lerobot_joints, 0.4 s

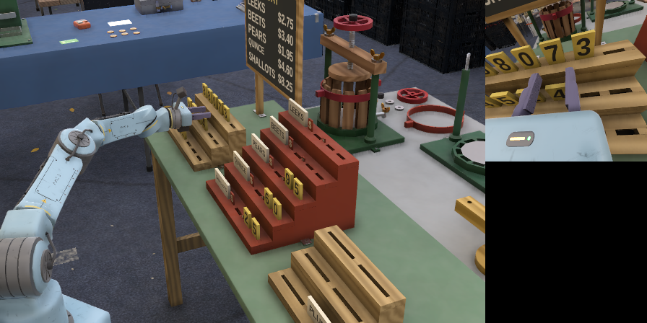R joints -30 81 -57 40 -53 44 -86, 893 62 124, 76 -65 -7, -65 -76 0, 40. Torso joints 433. Base. Camera -555 -861 893, 77 42 -48, 47 -88 -3
{"j1.pos": -30.1, "j2.pos": 80.7, "j3.pos": -57.4, "j4.pos": 40.1, "j5.pos": -52.6, "j6.pos": 43.5, "j7.pos": -86.0, "grip.pos": 56, "t1.pos": 433.2, "forward.pos": 0.0, "left.pos": 0.0, "turn_left.pos": 0.0}

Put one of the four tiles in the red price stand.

{"j1.pos": -30.3, "j2.pos": 81.9, "j3.pos": -58.4, "j4.pos": 39.8, "j5.pos": -53.0, "j6.pos": 43.6, "j7.pos": -84.2, "grip.pos": 56, "t1.pos": 433.1, "forward.pos": 0.0, "left.pos": -0.1, "turn_left.pos": 0.0}
